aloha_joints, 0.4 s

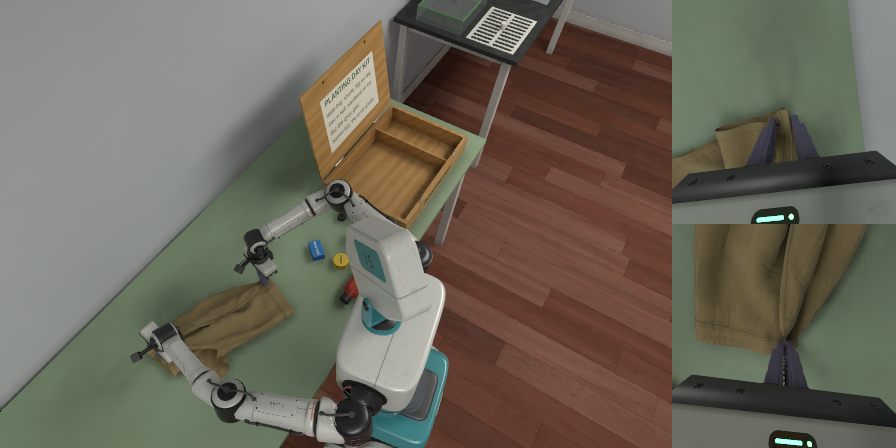R joints 94 28 -112 78 -82 71 -16, 538 -172 27, 0 0 -100, 90 -44 0, 3. L joints 84 15 -102 38 -95 52 102, 748 194 38, 46 -3 -89, 85 -28 45, 28. Torso joints 344. Base. Camera -30 551 1621, 22 -54 -81, -92 -38 0
[1.465, 0.256, -1.773, 0.670, -1.654, 0.905, 1.774, 0.22, 1.640, 0.489, -1.954, 1.364, -1.435, 1.240, -0.278, 0.03, 0.344, 0.000, 0.000, 0.000]

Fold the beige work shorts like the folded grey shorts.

[1.551, 0.327, -1.767, 0.810, -1.648, 0.993, 1.830, 0.46, 1.639, 0.489, -1.955, 1.364, -1.436, 1.239, -0.277, 0.02, 0.344, 0.000, 0.000, 0.000]
